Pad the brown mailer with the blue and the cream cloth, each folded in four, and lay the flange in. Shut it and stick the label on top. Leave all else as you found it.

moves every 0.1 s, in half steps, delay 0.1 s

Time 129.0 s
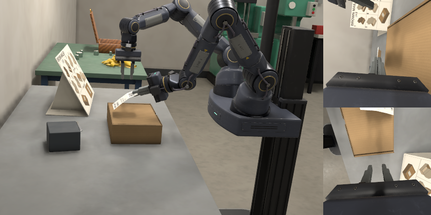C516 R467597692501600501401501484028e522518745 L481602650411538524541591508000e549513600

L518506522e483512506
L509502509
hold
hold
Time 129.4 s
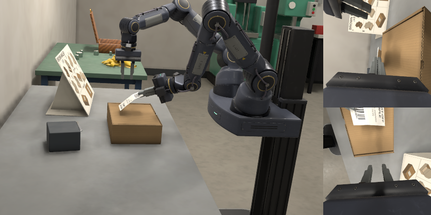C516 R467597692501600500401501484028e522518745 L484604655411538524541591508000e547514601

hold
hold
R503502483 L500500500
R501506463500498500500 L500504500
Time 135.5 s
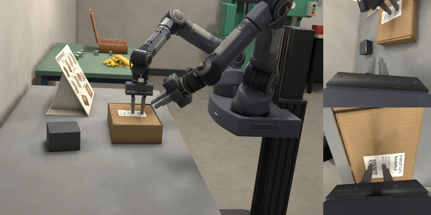C516 R483624654499600500402499482028e515531718 L499596596426561528566574512010e592500589

R504490503 L501498502500500500540
R503474505501500497500 L502498504500500500540
R504460512 L502498504498500501540
R507454530 L502498504498500501530
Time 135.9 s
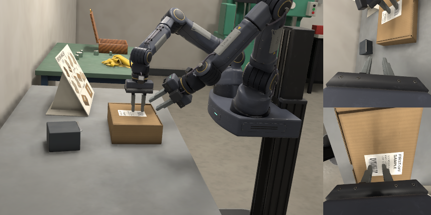C516 R483620655500600500402500481038e516529719 L499596597426561528566574512044e592500589

R509452552
R510452576
R512454593
R513456601
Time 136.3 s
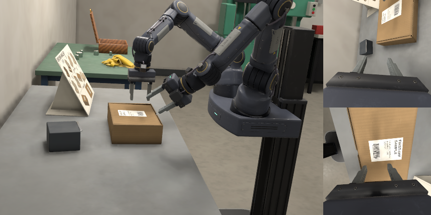C516 R485610670500600500402500481060e520519733 L499596597426561528566575512060e592500589

R513456601e534462584
R514454603
R513458601
R513458596
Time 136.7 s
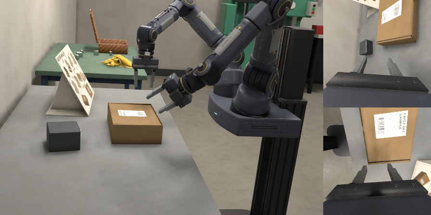C516 R487601692500600500402500481060e530511750 L499596597426561528566575512060e592500589

R511464584
R509472565
R506480542
R504490521
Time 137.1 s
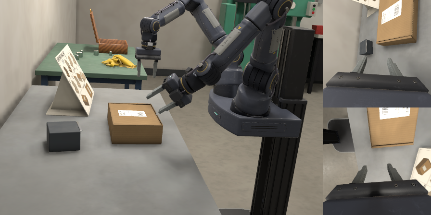C516 R489595706500600500402500481060e538506759 L499596597426561527566575512060e592500589

hold
hold
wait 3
L502498499
hold
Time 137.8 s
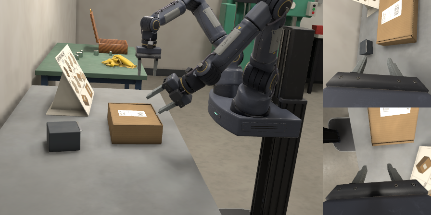C516 R489594707500600500402500481060e539506759 L499596597426561527566575512060e591500589

hold
hold
hold
hold
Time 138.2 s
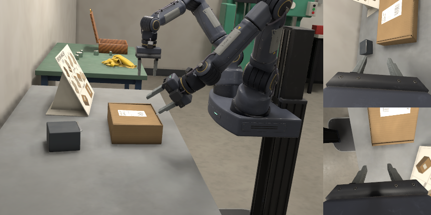C516 R489594707500600500402500481060e539506759 L499596596426561527566575512060e591500589

hold
hold
hold
hold
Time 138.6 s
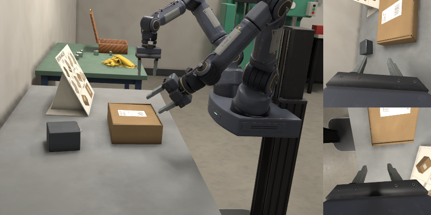C516 R489594707500600500402500481060e539506759 L499596596426561527566575512060e592500589

done
